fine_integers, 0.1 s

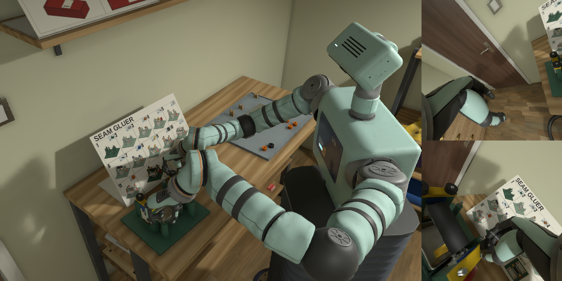R 563 -137 158, 1 1 -100, 88 -48 0, 20, tips 12 23 105, 20 56 105, 5 55 105. L 558 233 347, 0 0 -100, -100 0 0, 21, tips 13 -16 104, 13 -62 105, 5 -37 62. Base. Camera 462 763 992, -3 -79 -61, -100 4 0
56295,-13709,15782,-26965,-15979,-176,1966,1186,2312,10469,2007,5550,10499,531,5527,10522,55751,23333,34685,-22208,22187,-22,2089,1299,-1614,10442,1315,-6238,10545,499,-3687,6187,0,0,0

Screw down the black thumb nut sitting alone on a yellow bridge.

56338,-13733,15830,-26401,-16974,-31,1963,1246,2347,10474,2012,5703,10501,529,5620,10518,55775,23361,34665,-22211,22193,-28,2079,1267,-1578,10442,1312,-6210,10542,472,-3708,6179,-4,7,3
